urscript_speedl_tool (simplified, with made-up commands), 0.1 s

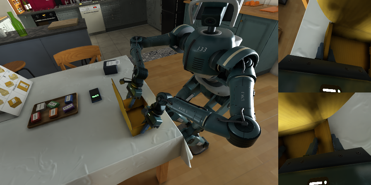R -119 585 579, -45 87 -19, -39 0 92, 45. L -41 611 403, -56 79 -24, -40 0 92, 9. Base. Camera 1392, -6 66 75, 100 9 0

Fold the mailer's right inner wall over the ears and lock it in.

right: speedl(in_tool([-0.015, 0.021, 0.041, -0.05, 0.12, -0.02]), a=5)
right: rq_move(174)
left: speedl(in_tool([0.000, 0.000, 0.000, 0.00, 0.00, 0.00]), a=5)
left: rq_move(255)
set_base([0.000, 0.000, 0.00])
